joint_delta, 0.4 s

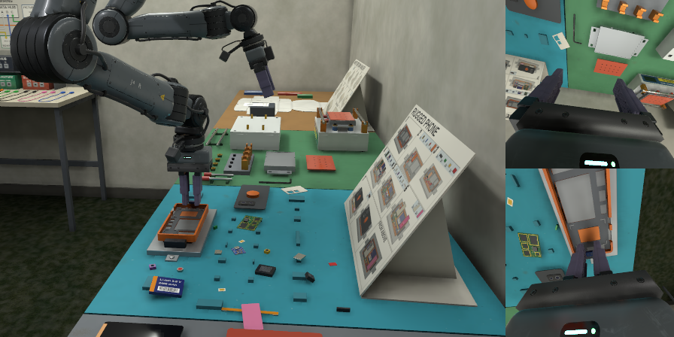R joints -14 32 -62 105 -5 -71 -19, 114 -97 55, 0 0 -100, -100 1 0, 17. L joints -41 -3 3 140 -7 -79 2, 276 248 260, 34 0 -94, 0 100 0, 94. Torso joints 745. Base. Camera 324 -1087 458, -7 95 -31, 100 7 1

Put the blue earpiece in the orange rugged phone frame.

R502499497495501504499495 L500497502500499500497500
